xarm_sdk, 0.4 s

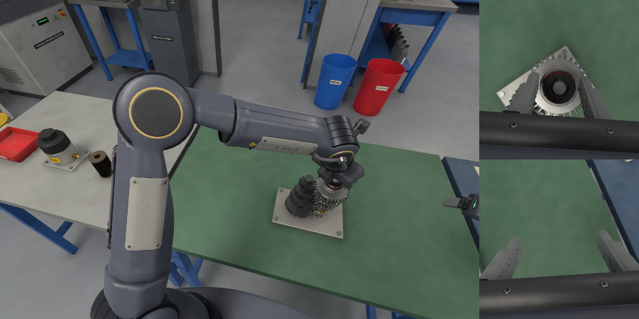R 442 -434 217, 60 -16 -79, -25 -97 0, 90. L 476 -133 205, 36 -29 -89, -62 -78 0, 48. Base. Camera 48 19 701, 64 17 -75, 26 -97 0
right.set_servo_cartesian([441.6, -433.9, 217.4, 179.8, -38.1, -14.5])
right.set_gripper_position(699)
left.set_servo_cartesian([475.8, -133.5, 205.0, -179.7, -27.5, -38.8])
left.set_gripper_position(372)
base.move(0.0, 0.0, 0.0)

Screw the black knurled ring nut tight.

right.set_servo_cartesian([441.5, -433.8, 217.4, 179.8, -38.1, -14.5])
left.set_servo_cartesian([474.1, -133.0, 203.1, -180.2, -9.9, -38.7])
base.move(0.0, 0.1, 0.0)
